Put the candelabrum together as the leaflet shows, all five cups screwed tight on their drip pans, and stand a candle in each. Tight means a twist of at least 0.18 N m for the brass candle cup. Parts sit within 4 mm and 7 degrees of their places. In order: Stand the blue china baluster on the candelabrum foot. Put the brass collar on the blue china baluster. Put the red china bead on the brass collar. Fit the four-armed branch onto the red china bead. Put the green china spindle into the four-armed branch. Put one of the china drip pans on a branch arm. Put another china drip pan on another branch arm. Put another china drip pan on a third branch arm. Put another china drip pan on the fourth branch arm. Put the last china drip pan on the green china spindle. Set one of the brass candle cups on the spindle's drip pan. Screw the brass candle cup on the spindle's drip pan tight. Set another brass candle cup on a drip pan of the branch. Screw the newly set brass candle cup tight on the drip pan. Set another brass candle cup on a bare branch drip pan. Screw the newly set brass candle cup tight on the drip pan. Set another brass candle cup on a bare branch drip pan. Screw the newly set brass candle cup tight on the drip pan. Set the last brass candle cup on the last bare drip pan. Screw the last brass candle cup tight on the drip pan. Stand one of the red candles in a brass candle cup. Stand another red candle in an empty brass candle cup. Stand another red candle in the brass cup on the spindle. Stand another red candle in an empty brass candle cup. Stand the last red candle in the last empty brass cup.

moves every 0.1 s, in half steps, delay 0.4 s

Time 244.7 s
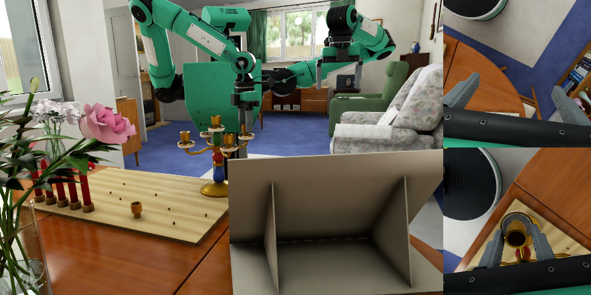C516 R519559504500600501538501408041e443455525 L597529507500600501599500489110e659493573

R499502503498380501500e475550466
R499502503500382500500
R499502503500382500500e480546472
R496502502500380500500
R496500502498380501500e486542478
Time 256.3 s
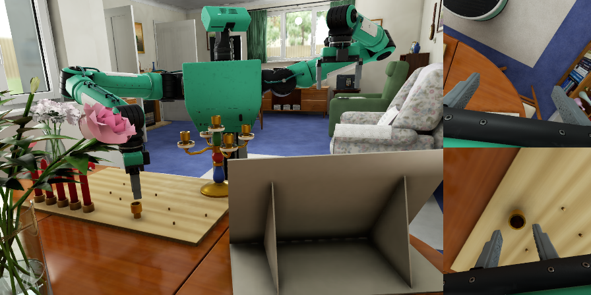C516 R438590452500600501465499594046e377515519 L597529507500600501599500489110e660494573

R495540503
R496530500e504508495
R497518499e506502494
Re502498499
R499502503
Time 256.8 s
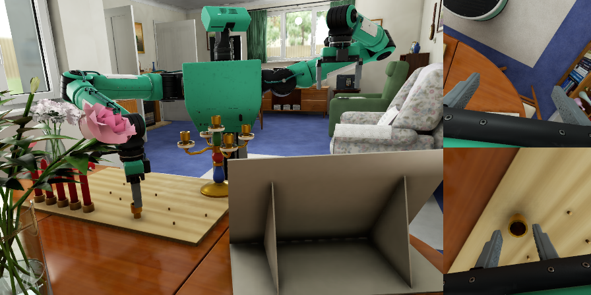C516 R438598451500600500465500594046e378519519 L597529507500600501599500489110e660494573

hold
R499500503500500500471
hold
hold
hold
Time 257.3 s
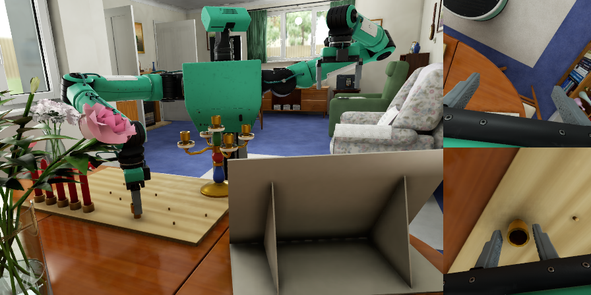C516 R437602451500600500465500594046e378520518 L597529507500600501599500489110e660494573

R499498503500498500500
R501478506500494500500
R507452512500488500500
R518432529500470500500
R530422547500452500500e491456514
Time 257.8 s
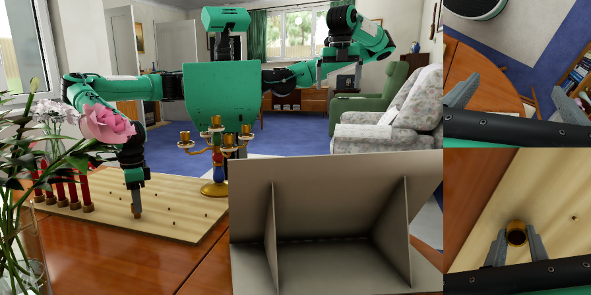C516 R437602451500600500465500594029e378520518 L597529507500600501599500489110e660494574

R535420556500442500500e492452515
R535418556502440499500e494456515
R535418556502440499500e496460514
R535418556500440500500
R535418556500440500500
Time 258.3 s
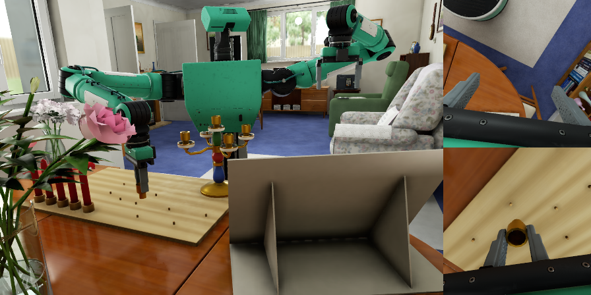C516 R441589457500600500446500584029e376514521 L597529507500600501599500489110e660494574

R535418556502440499500
R535418556502440499500e507460508
R535418556500438500500e510460506
R535418556500438500500e512460505
R536424558500438500500e513468502
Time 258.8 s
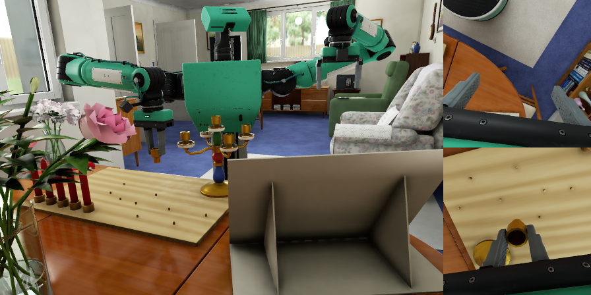C516 R451564473500600499408500538029e374504525 L597529507500600501599500489110e659494573

R539450563500434500500e515474499
R542478568500428500500
R544504569503426501500
R544520569502426499500
R545526571500424500500e522508477
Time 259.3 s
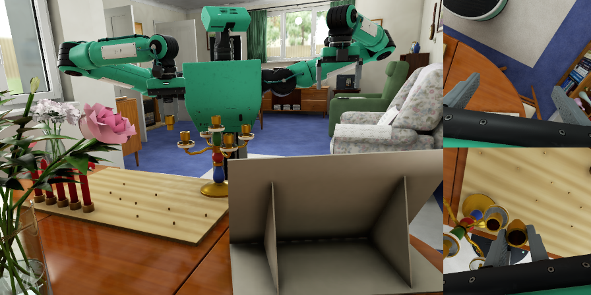C516 R461544487500600499402500482029e376495527 L597529508500600501599500489110e660494573

R543526572500424500500e528504476
R545526571500426500500e532506471
R544528569502428499500e535514468
R536526558502440499500e532514471
R525524541502456499500e525510480
